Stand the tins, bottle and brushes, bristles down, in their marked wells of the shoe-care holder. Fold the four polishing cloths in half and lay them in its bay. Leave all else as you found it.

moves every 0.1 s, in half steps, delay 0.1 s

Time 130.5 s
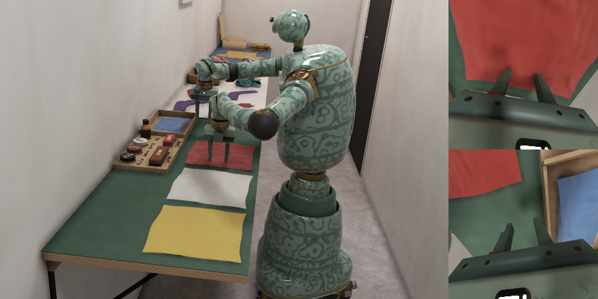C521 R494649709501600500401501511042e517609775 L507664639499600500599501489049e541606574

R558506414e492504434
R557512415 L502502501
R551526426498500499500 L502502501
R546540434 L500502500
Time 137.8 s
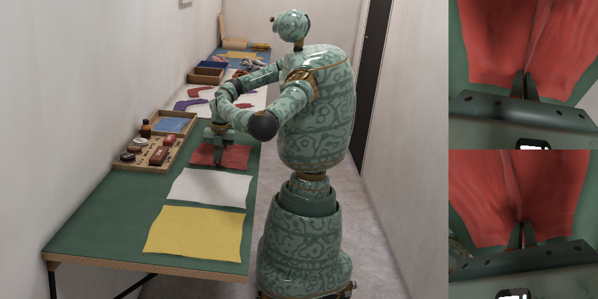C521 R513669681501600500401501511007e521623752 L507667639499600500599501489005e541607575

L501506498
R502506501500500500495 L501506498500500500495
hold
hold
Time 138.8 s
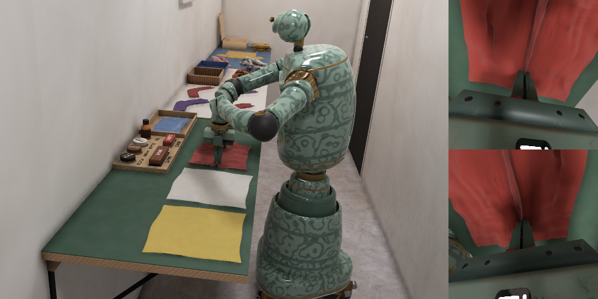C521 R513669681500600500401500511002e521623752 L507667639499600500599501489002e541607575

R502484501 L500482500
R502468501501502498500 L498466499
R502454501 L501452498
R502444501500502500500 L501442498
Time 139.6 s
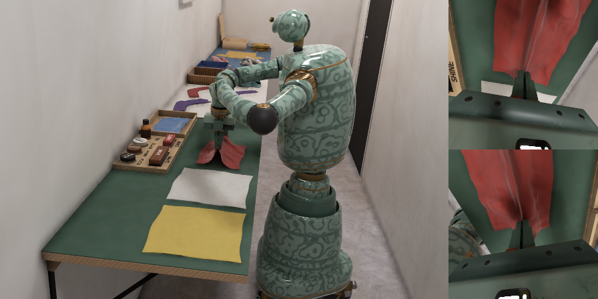C521 R513651681501600500401501512002e516607752 L507649639499600500599501488002e539599574

R500438503e493446500 L500438500
R498438506501502498500e494446501 L498438503
R495438511503502500500e495448504 L493440510
R486442524502502504500 L484444523499502502500
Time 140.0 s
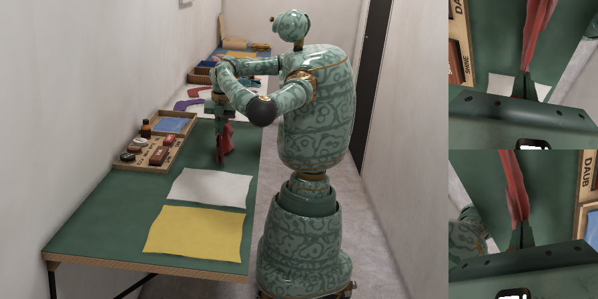C521 R512638681501600500401501513002e515596752 L506636640499600501599501488002e537594575

R474450541501500508500 L475450539501502506500
R463466560502500511500 L463466557502500511500
R455480571502500514500 L455480568501498516500
R449490577503500517500 L450492575500498517500
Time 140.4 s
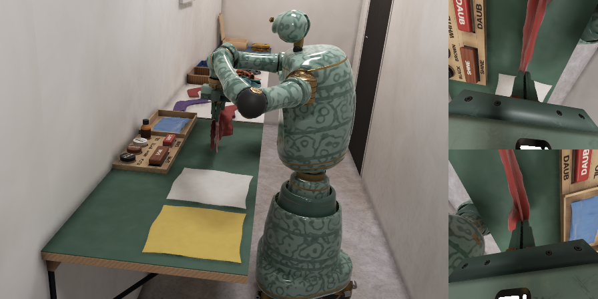C521 R506628691494600500401494514002e514590762 L500626649494600501599506487002e526590584

R448494578503498517500e505512567 L449496577502500518500
R450496579503498517500e508518566 L448496578502500518500
R450496579503500517500e510518563 L449496577503498517500
R450496579506500516500e512518560 L449498577503498517500
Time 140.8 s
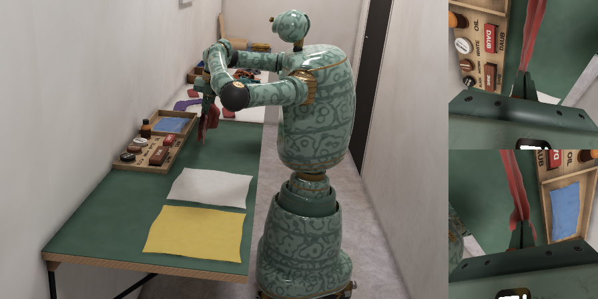C521 R495627707483598501402483513002e515593777 L490625665483598502598517488002e514590598

R451494578504500515500 L449498577502498518500
R451496578504500515500 L449496577502500518500
R451494578503500517500 L450496575502500518500
R449494577503498517500 L450498575502498518500
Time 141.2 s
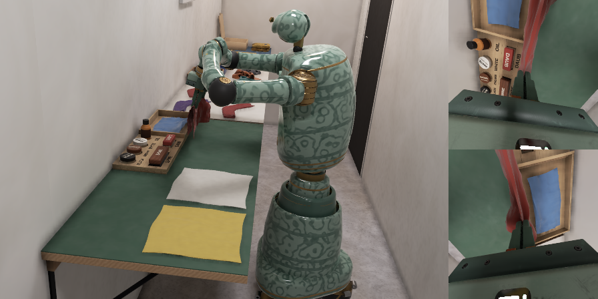C521 R484626724472596503405472512002e519598789 L479624682472596503595528489002e506591613

R449494577503498517500e522538542 L449498574502498518500
R445496576503500517500e522546532 L444498573502498518500
R442498572503500517500 L442500569503500517500
R443502558504500515500 L442502555502500514500
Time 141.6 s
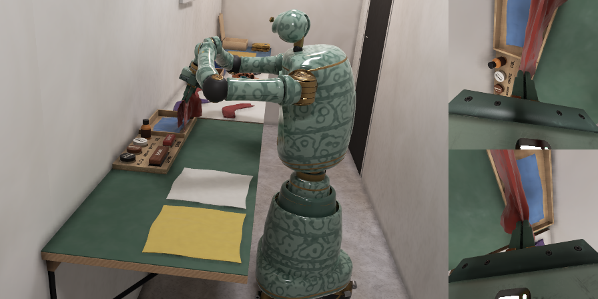C521 R473626739461592503408461510002e524607796 L468623697461592504592539490002e502593628

R445506540502502511500 L444506539501500513500
R446506526501502508500 L444510524502500511500e498530535
R446508521503500507500 L444512517501500508500e500530532
R446510518503500507500 L444512514501500508500
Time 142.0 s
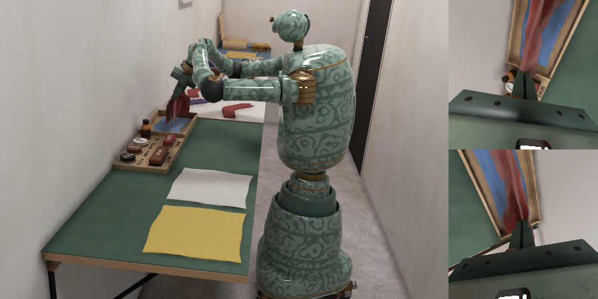C521 R461627748455589505411455510002e524613794 L456625705455589505589545491002e501598637

R444510517501500508500 L444512514501498508500
R445512516501500508500 L443512512499500509500
R445510516e493514475 L443512512499500509500
R448508515501502506500 L446512511500500507500
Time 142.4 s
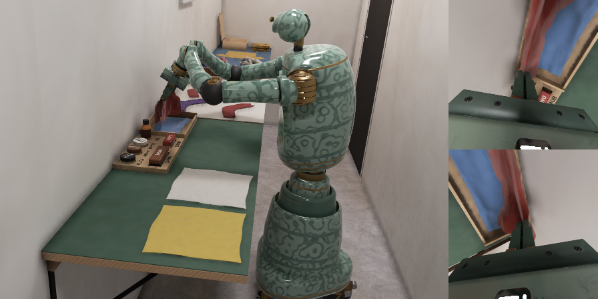C521 R449630751451587505413451509002e523616790 L444627709451587505587549491002e501600644

R455508512501502506500 L453510508500500507500
R464504509501500506500 L464508506
R475502507501500506500 L473506503501500506500
R488502504 L484504499
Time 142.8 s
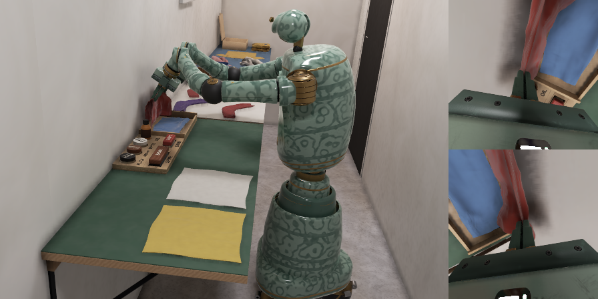C521 R441631754449586506415449509002e522616787 L436629712449586506585552491002e501601649

hold
R500498500
hold
hold
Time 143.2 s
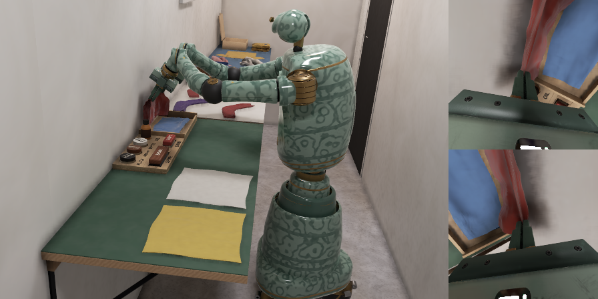C521 R439632754448585506415448509002e522616787 L434629712448585506585553491002e501601649

hold
hold
hold
hold
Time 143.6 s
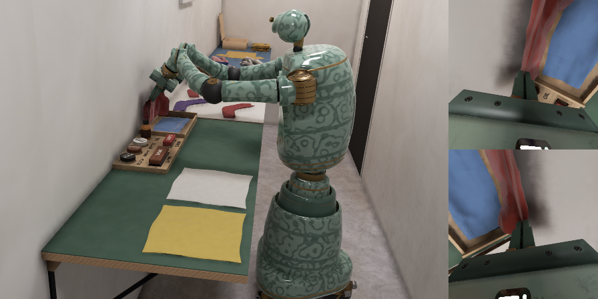C521 R439632754448585506415448509002e522616787 L434629712448585507585553491002e501601649

hold
hold
hold
hold
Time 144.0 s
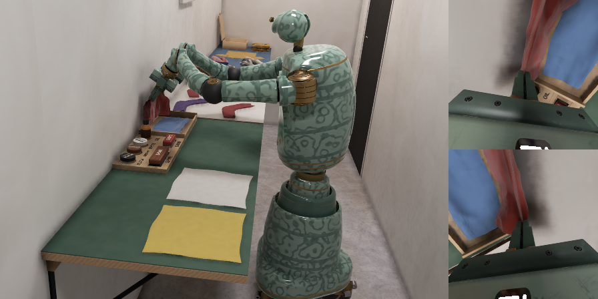C521 R439632754448585506415448509002e522616787 L434629712448585507585553491002e501601649

hold
hold
hold
hold
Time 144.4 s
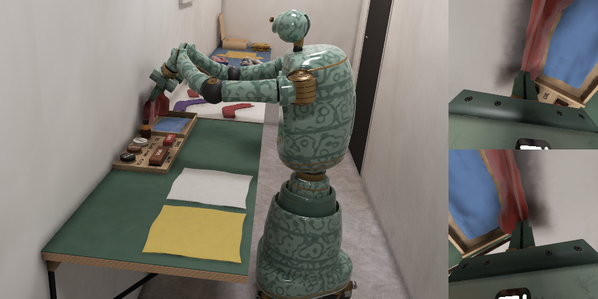C521 R439632754448585506415448509002e522616787 L434629712448585507585553491002e501601649

hold
hold
hold
hold
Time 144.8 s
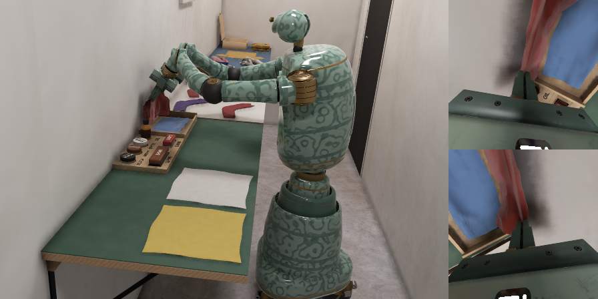C521 R439632754448585506415448509002e522616787 L434629712448585507585553491002e501601649

R501500498 L499504494497498500500
L501506496
R500502497 L501508498
R501502496500502503500 L501510498
L502510497
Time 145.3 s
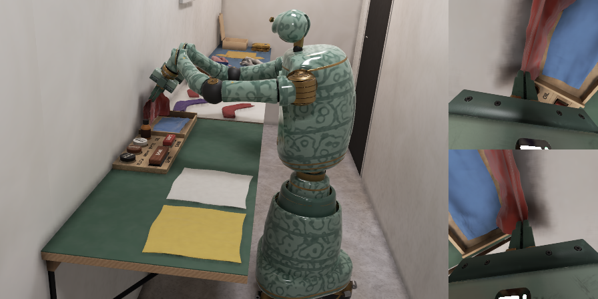C521 R439632754448585506415448509002e522617787 L435630712448585505585553491002e501601650

R501500496 L502508497499500502500
hold
hold
hold
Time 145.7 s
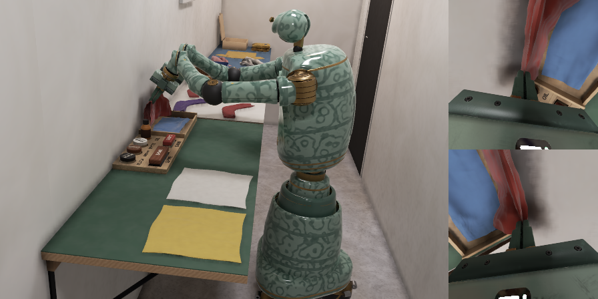C521 R439633754447585506416447510002e522617787 L435631712447585505584553491002e501602649

hold
hold
R501498498
hold
hold
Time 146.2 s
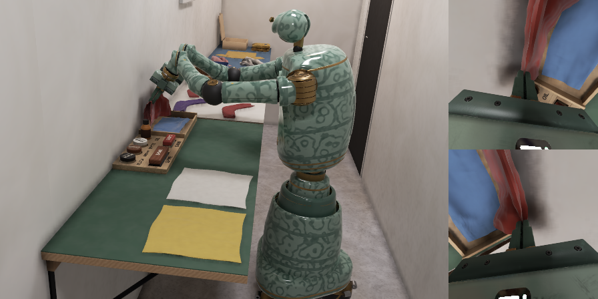C521 R439632754447585506416447510002e522617786 L435631712447585505584553491002e501602649

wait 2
R498500499500500503500 L497500500500500503500
R496500499501500506500 L494500501501500506500
R492502501501498508500 L492502501500500507500
R489502502500498510500 L491502503500500510500
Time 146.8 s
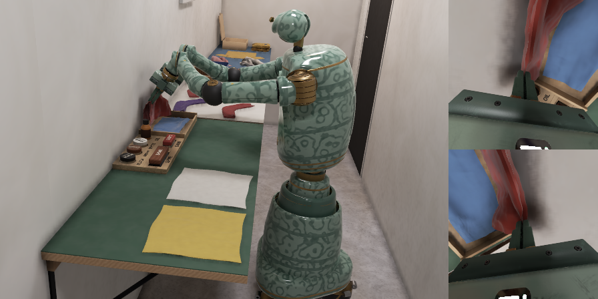C521 R438633754445583506418444509002e522618787 L433632712445583505583556491002e501603649

R486504502501500513500 L488502504501500513500
R484504501501500513500 L486504502502502514500
R487510501502500511500 L488508504504502512500
R492516501500500510500 L491514503503500509500
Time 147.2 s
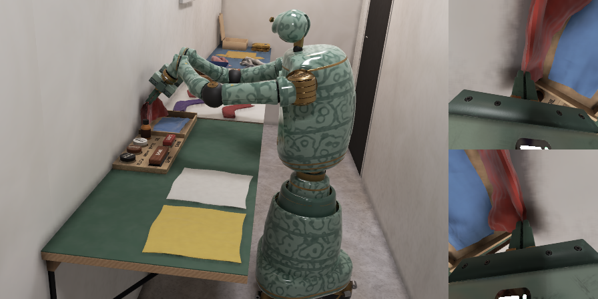C521 R435634754438578507422438508002e523620787 L430633713438578507577563492002e502605648

R497522500 L497520500
R503522500 L506524499
R514520498 L516520499
R524514497 L524514497498500499500
